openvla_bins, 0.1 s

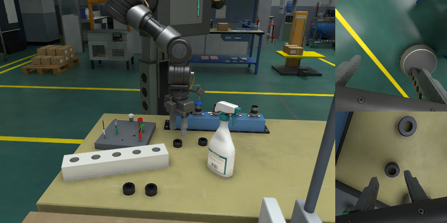R 39 64 953, -1 92 40, 61 32 -72, 48. L 648 -542 1421, 0 92 39, -79 24 -56, 110. Base. Camera 503, 0 -92 -39

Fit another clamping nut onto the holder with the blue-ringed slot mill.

127 131 129 127 124 128 111 128 128 128 128 128 128 255 128 128 128
